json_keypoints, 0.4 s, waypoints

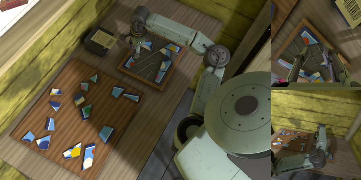R 721 -214 82, 0 -1 -100, 87 -49 0, 47. Base. Camera 172 477 1267, 29 -39 -87, -70 -71 9
{"arm": {"points": [720.8, -213.1, 202.0, 691.8, -197.3, 81.8, 750.5, -230.0, 82.1]}, "base": [0.0, 0.0, 0.000]}

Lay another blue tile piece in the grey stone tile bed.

{"arm": {"points": [723.2, -62.4, 203.6, 691.3, -51.3, 83.7, 754.6, -73.8, 83.5]}, "base": [0.0, -0.1, 0.000]}
